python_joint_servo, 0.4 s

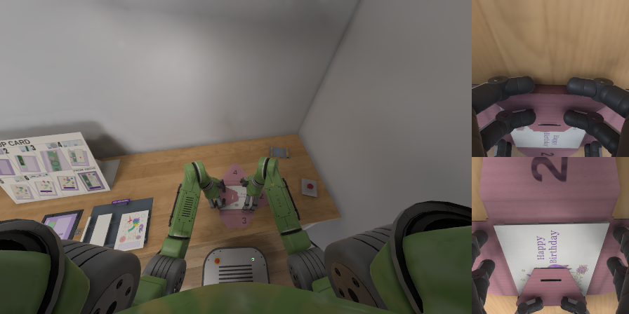R joints -13 -41 71 72 153 121 -26, 383 -65 19, 0 26 -97, -100 0 0, 126, tips 18 -72 146, 18 72 147, -18 72 146, -18 -72 146. L joints -12 -28 46 88 152 128 -29, 385 55 8, 0 -30 -95, 100 -1 0, 29, tips 18 22 130, 18 -22 131, -18 -22 130, -18 22 130. Torso joints 756. Base. Head -2 55. Camera 103 -3 742, 57 -3 -82, -4 -100 0
right.servo_j([-0.221, -0.721, 1.239, 1.251, 2.676, 2.106, -0.452])
right.gripper.move(0.126)
right.move_thumb(0.018, -0.072, 0.146)
right.move_index(0.018, 0.072, 0.147)
right.move_middle(-0.018, 0.072, 0.146)
right.move_ring(-0.018, -0.072, 0.146)
left.servo_j([-0.213, -0.482, 0.802, 1.541, 2.651, 2.238, -0.515])
left.gripper.move(0.029)
left.move_thumb(0.018, 0.022, 0.130)
left.move_index(0.018, -0.022, 0.131)
left.move_middle(-0.018, -0.022, 0.130)
left.move_ring(-0.018, 0.022, 0.130)
torso.move(0.756)
base.move(0.000, 0.000, 0.000)
head.move(-0.043, 0.959)

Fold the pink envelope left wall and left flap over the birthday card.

right.servo_j([-0.221, -0.733, 1.260, 1.261, 2.663, 2.133, -0.462])
right.gripper.move(0.124)
right.move_thumb(0.018, -0.072, 0.147)
right.move_index(0.018, 0.070, 0.148)
left.servo_j([-0.369, -0.456, 0.850, 1.472, 2.392, 2.305, -0.454])
left.gripper.move(0.028)
left.move_thumb(0.018, 0.022, 0.131)
left.move_middle(-0.018, -0.022, 0.131)
head.move(-0.043, 0.957)
